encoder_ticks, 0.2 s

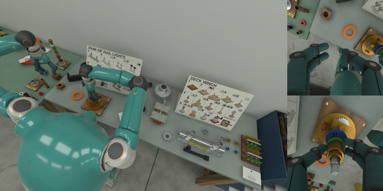R joints 110 19 -78 94 -84 82 69, 352 131 129, 2 6 -100, -87 -49 -4, 35, tips 0 -26 145, 12 25 146, -12 26 147. L joints 94 112 -60 125 -63 97 -26, 312 377 263, 1 0 -100, 43 -90 0, 26, tips 0 22 145, 12 -21 147, -12 -21 147. Torso joints 467. Base. Camera -61 -318 954, 54 14 -83, 36 -93 9
3304,2262,1161,3119,1092,2978,2829,35,0,-26,145,12,25,146,-12,26,147,3114,3321,1364,3468,1330,3149,1756,26,0,22,145,12,-21,147,-12,-21,147,467,0,0,2048

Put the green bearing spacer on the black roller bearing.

3304,2262,1161,3120,1092,2978,2829,37,0,-28,145,12,27,146,-12,28,147,3114,3320,1364,3468,1330,3149,1756,26,0,22,145,12,-21,147,-12,-21,147,467,0,0,2048
